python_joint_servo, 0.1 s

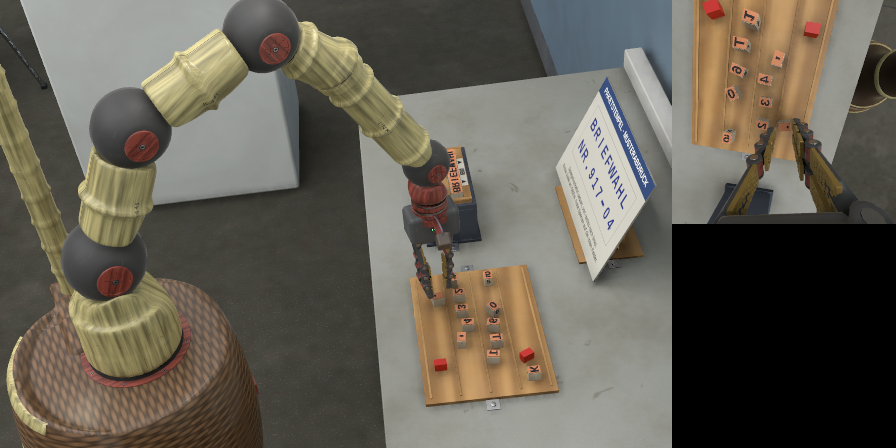R joints -1 26 35 89 0 30 -79, 590 14 59, 0 0 -100, -99 17 0, 26. Torso joints 278. Camera 6 -1232 1385, 24 73 -64, 90 -41 -13
arm.servo_j([-0.024, 0.446, 0.611, 1.561, -0.005, 0.518, -1.376])
arm.gripper.move(0.026)
torso.move(0.278)

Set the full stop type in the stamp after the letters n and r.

arm.servo_j([-0.019, 0.459, 0.623, 1.557, 0.007, 0.488, -1.390])
